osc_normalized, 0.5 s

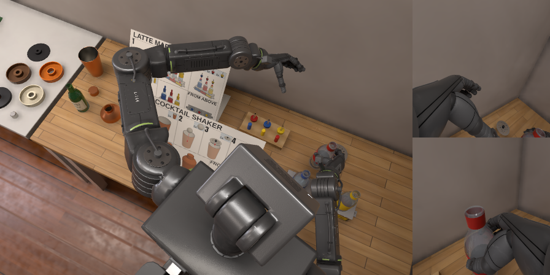R 548 -56 203, 43 61 -66, 81 -59 -1, 48, tips 13 11 104, 17 70 105, 3 73 105, -11 71 102, -23 67 92. L 578 152 409, 1 -77 -64, -100 0 0, 81, tips 13 10 103, 18 -89 104, 3 -90 105, -11 -90 102, -23 -88 86. Base. Camera -36 -21 1243, 32 27 -91, 64 -77 0

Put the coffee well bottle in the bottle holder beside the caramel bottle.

[-0.198, -0.282, -0.122, -0.013, 0.018, -0.525, 0.18, 0.000, 0.000, 0.000, 0.000, 0.000, 0.000, 0.000, 0.000, 0.000, 0.000, 0.000, 0.000, 0.000, 0.000, 0.000, 0.001, -0.002, -0.001, 0.000, 0.000, 0.000, -1.00, 0.000, 0.000, 0.000, 0.000, 0.000, 0.000, 0.000, 0.000, 0.000, 0.000, 0.000, 0.000, 0.000, 0.000, 0.000, 0.000, 0.000, 0.000]
